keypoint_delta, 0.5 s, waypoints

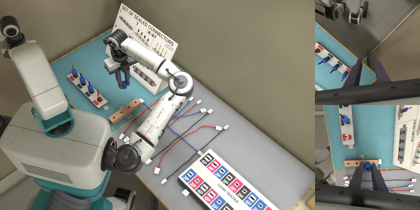R -147 1122 925, 0 100 0, 85 0 53, 24. L -546 1084 956, 0 100 0, -100 0 -8, 34. Base. Camera 1278, 0 81 59, 100 0 0

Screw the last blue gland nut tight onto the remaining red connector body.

R381522514511501498485501505 L499500500501500500501500500 B500500500
